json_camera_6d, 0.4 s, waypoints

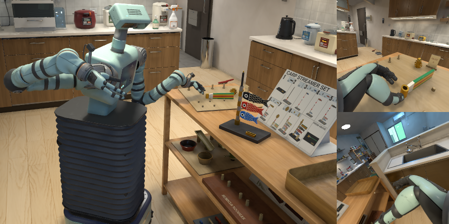R -164 -85 1188, 84 25 48, 28 57 -78, 81, tips 13 -10 103, 18 89 104, 3 90 105. L 205 -122 2064, 74 66 12, -18 38 -91, 31, tips 12 -17 104, 20 -61 105, 6 -62 105. Base. Camera 732, 3 -92 -39
{"right": {"position": [-0.164, -0.085, 1.188], "rotation": [0.472, -0.784, -0.404, 0.276, 0.567, -0.776], "gripper": 0.081, "thumb": [0.013, -0.010, 0.103], "index": [0.018, 0.089, 0.104], "middle": [0.003, 0.090, 0.105]}, "left": {"position": [0.205, -0.122, 2.064], "rotation": [0.642, -0.655, -0.398, -0.181, 0.375, -0.909], "gripper": 0.031, "thumb": [0.012, -0.017, 0.104], "index": [0.020, -0.061, 0.105], "middle": [0.006, -0.062, 0.105]}, "base": [0.000, 0.000, 0.000]}

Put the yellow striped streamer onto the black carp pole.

{"right": {"position": [-0.163, -0.085, 1.189], "rotation": [0.473, -0.783, -0.404, 0.276, 0.567, -0.776], "gripper": 0.081, "thumb": [0.013, -0.010, 0.103], "index": [0.018, 0.089, 0.104], "middle": [0.003, 0.090, 0.105]}, "left": {"position": [0.230, -0.099, 2.067], "rotation": [0.644, -0.656, -0.394, -0.172, 0.377, -0.910], "gripper": 0.031, "thumb": [0.012, -0.017, 0.104], "index": [0.020, -0.061, 0.105], "middle": [0.006, -0.062, 0.105]}, "base": [0.000, 0.000, 0.000]}
